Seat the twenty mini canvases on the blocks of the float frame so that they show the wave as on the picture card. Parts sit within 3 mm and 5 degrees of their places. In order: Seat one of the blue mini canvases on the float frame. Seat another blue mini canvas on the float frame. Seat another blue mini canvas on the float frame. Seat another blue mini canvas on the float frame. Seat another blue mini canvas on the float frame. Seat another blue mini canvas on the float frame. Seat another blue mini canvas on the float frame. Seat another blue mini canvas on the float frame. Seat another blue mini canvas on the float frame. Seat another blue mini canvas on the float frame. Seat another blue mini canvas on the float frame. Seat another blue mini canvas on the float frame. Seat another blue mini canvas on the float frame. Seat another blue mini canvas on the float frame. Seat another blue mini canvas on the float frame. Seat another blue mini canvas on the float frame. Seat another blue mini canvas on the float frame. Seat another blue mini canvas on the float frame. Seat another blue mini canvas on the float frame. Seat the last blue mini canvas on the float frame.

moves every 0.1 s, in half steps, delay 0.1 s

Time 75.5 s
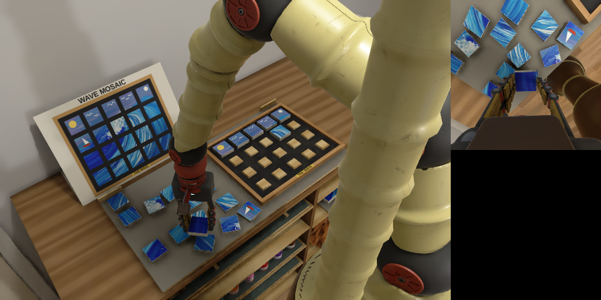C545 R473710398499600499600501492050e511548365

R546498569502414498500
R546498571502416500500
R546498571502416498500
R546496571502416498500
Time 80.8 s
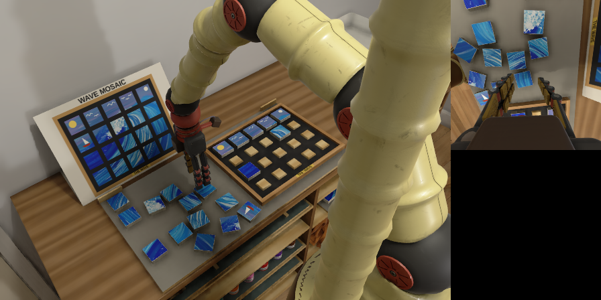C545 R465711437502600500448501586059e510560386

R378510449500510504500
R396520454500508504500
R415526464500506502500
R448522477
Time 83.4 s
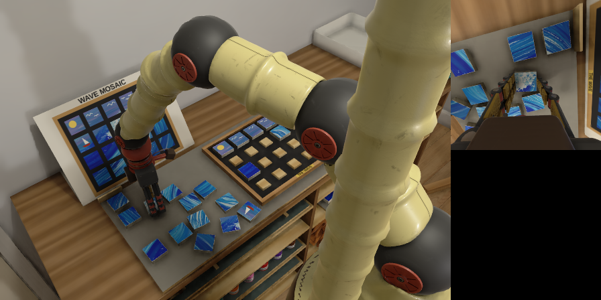C545 R435725425501600500455500589051e490576381

hold
R504496500500500502495
hold
hold
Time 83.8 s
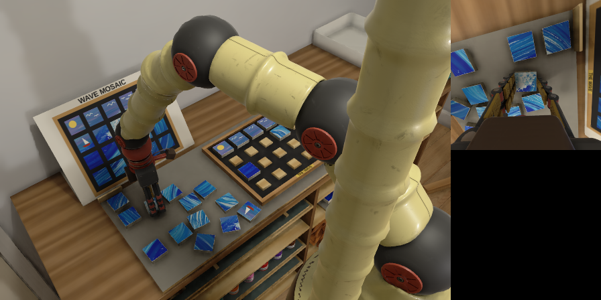C545 R436725425500600500455500589050e490576381

hold
R500480498
R502462498
R508446503500502500500
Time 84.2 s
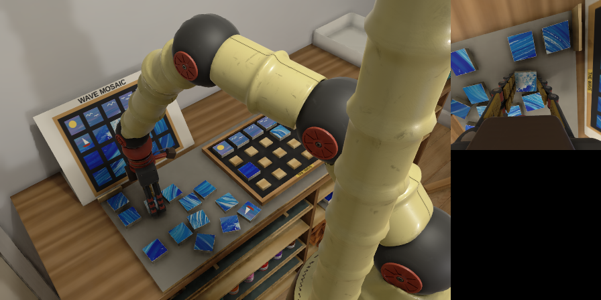C545 R435723425500600500455500589050e490575381

R519448510500508500500
R540452526500518500500
R566460544498528498500
R591470563498540500500
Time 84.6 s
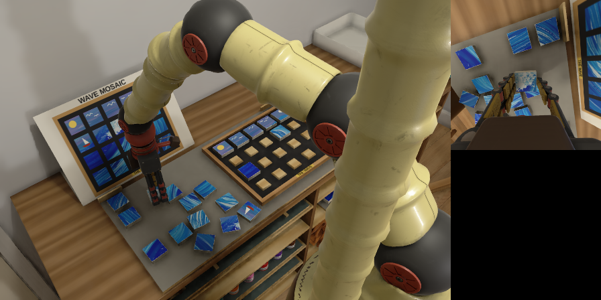C545 R441714429500600500463500593050e495568380

R608480574500548500500
R615490579500552500500
R615494579500552498500
R615496579500552498500
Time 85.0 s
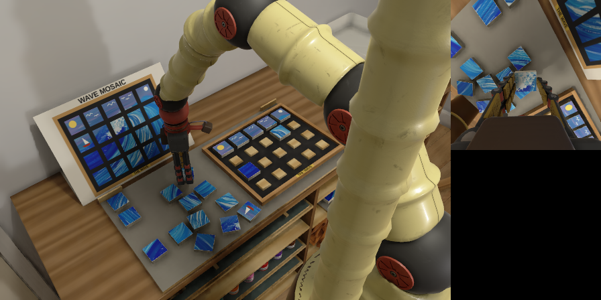C545 R462711444499600499495501600050e507564388

R615496581502552498500
R617496579502552498500
R617496579502552498500
R615496579500552498500
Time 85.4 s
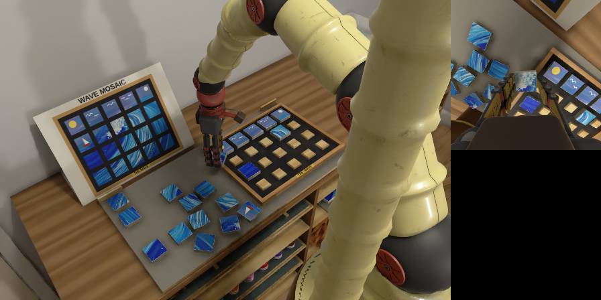C545 R488711462500600499536501593050e522564399

R615496581500552498500
R615500581502550498500
R611506577502550498500
R598512565502544498500
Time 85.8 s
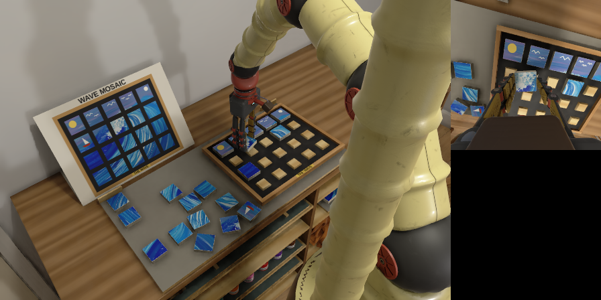C545 R508711476500600499563501577050e532566405

R579514554502536500500
R549512535502522500500
R525508516502512498500
R508502505502504498500
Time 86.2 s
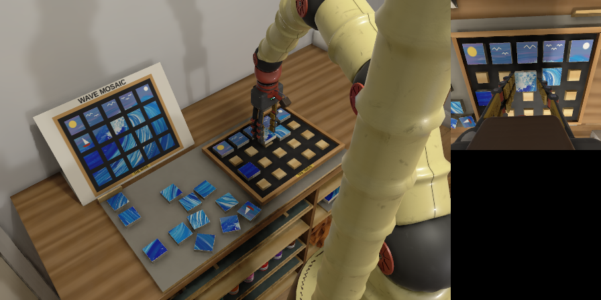C545 R522714486499600499579501561050e541571412

R502500498
hold
hold
hold
hold
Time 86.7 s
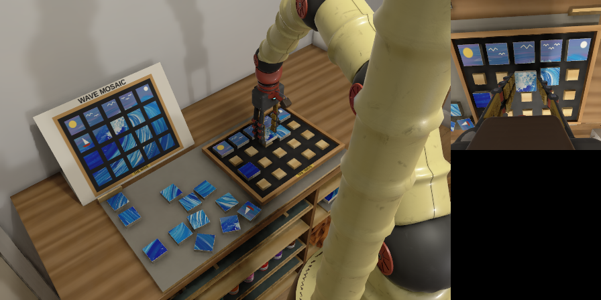C545 R523715486500600500579500561050e541572412

R500496498
R498496498
hold
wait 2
R502504498
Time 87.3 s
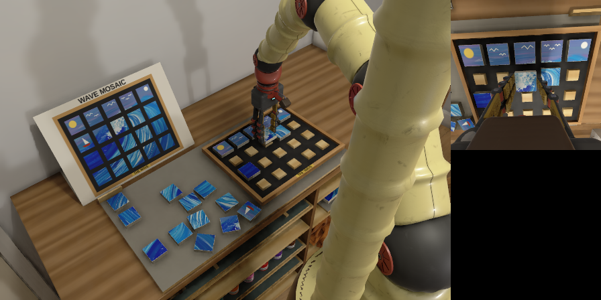C545 R523715486500600500579500561050e541572412

R500512498
R500520498
R500520500
R502518498
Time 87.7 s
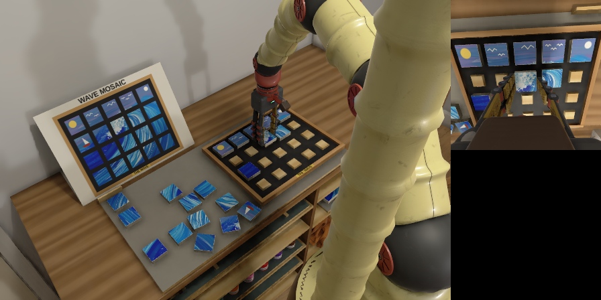C545 R522719486500600499579500561050e540575414

R502514498
R502508498
R500506498500498500510
hold
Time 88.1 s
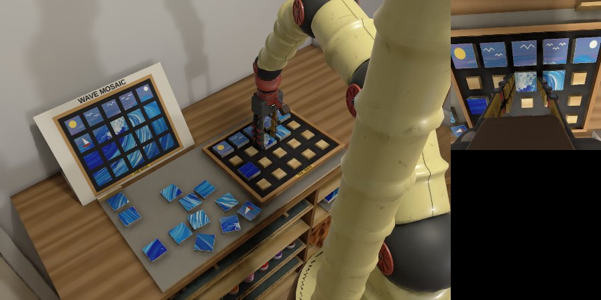C545 R523721486500600499579500561050e540576414

hold
R500500498
hold
R502496498500500500494
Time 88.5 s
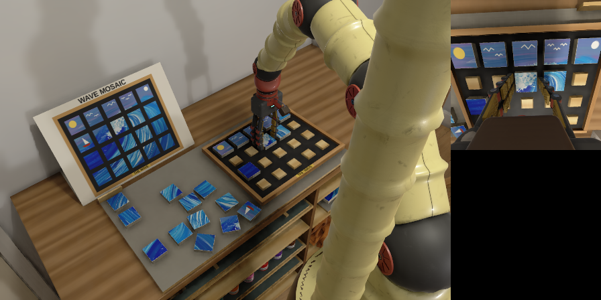C545 R522722486500600499579500561060e540577415

hold
hold
hold
hold
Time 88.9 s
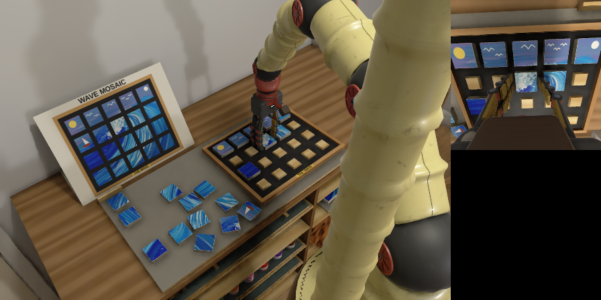C545 R523722486500600499579500561059e540577415

hold
hold
R500478498
R500462498
R497454494
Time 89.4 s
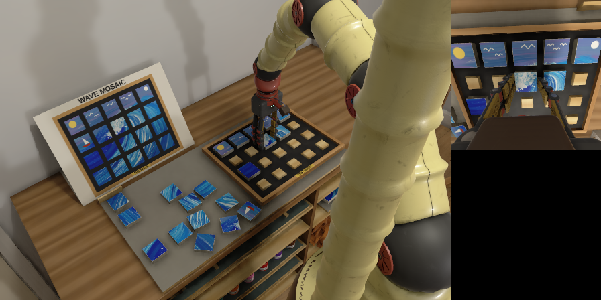C545 R523721486500600499579500561052e540576414

R494462481500502500507
R482468460
R470472439
R456478414
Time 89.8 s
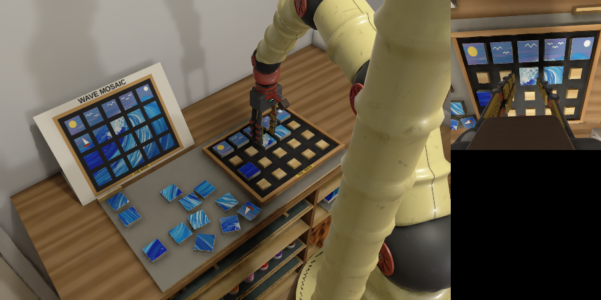C545 R521713483500600500579500561052e540569410

R447484399500502500500
R444492390
R444496388498502502500
R444498388498502502500
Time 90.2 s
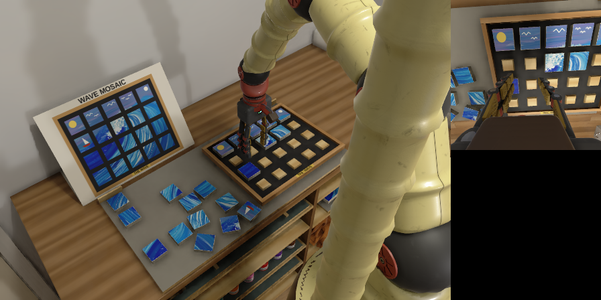C545 R510710464500600500580499560059e534560400

R444498390
R444504390
R446510393498502502500
R455522405
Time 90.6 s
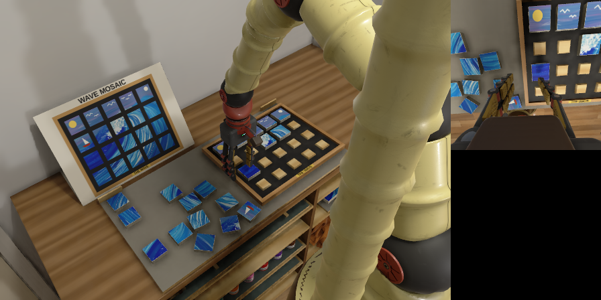C545 R498711442500600501581499559059e527554389

R463526424
R478524452
R488516477
R497506492
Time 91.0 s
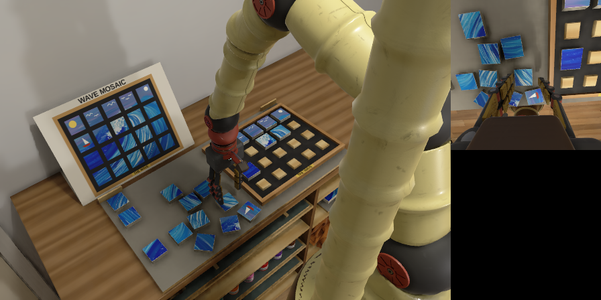C545 R490716426500600500581500558059e520555384

hold
hold
hold
hold
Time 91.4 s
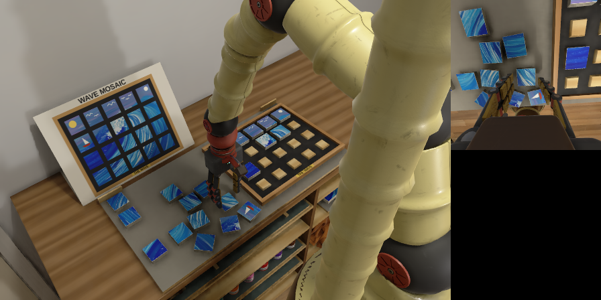C545 R489717425500600499581501558059e519556384

hold
R504498500
hold
hold
R502496500
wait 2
R502508498
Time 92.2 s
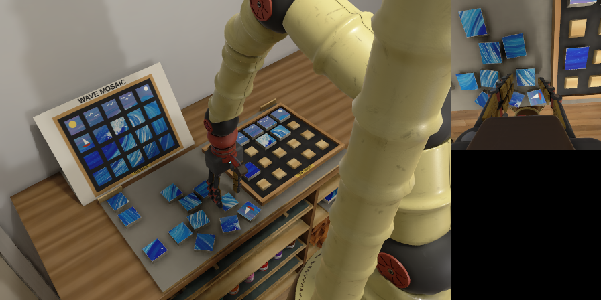C545 R490717425500600499581501558059e520556384

R502520498
R502528498
R500526500
R502520498
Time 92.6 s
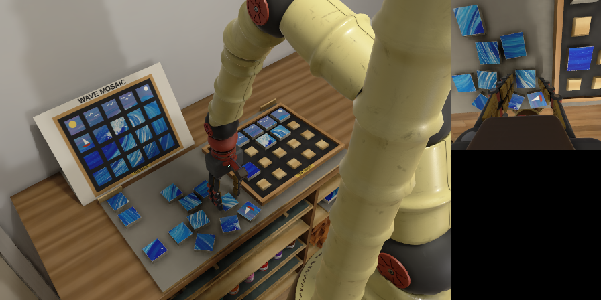C545 R490721425500600499581501558059e518559386

R502514498
hold
R502498500
hold
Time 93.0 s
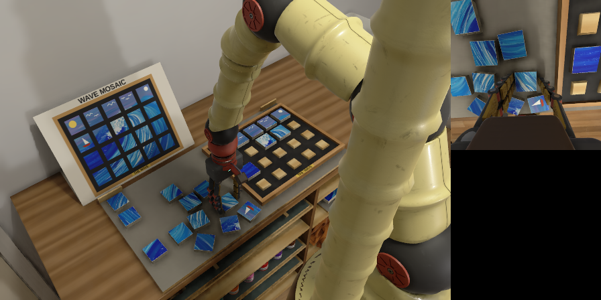C545 R490725425500600499581501558059e517561387

R502498498500502500488
hold
R502496500500500500500
hold
